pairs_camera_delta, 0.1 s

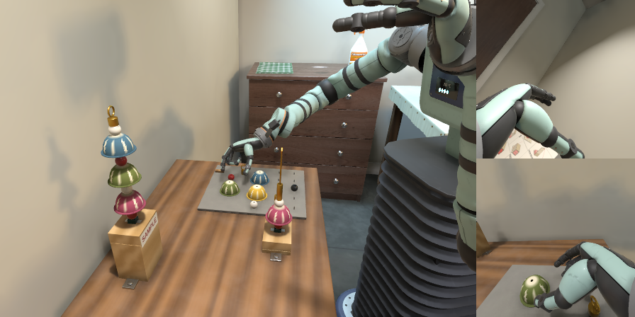R -11 31 892, -27 89 -37, -93 -15 33, 36, tips 12 6 104, 12 73 105, 6 37 63. L 98 -132 277, -98 -8 18, 19 -11 98, 81, tips 13 10 103, 18 -89 104, 3 -90 105. Base. Camera 483, -1 -89 -45

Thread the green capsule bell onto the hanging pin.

R: position x=-6 y=+23 z=-8 rotation rx=+0.2 ry=+0.1 rz=+0.1 grip=+1 thumb thumb_x=+0 thumb_y=+0 thumb_z=+0 index index_x=+0 index_y=+0 index_z=+0 middle middle_x=+0 middle_y=+0 middle_z=+0 | L: position x=+0 y=+0 z=+0 thumb thumb_x=+0 thumb_y=+0 thumb_z=+0 middle middle_x=+0 middle_y=+0 middle_z=+0 | base forward=+0 left=+0 turn_left=+0.0
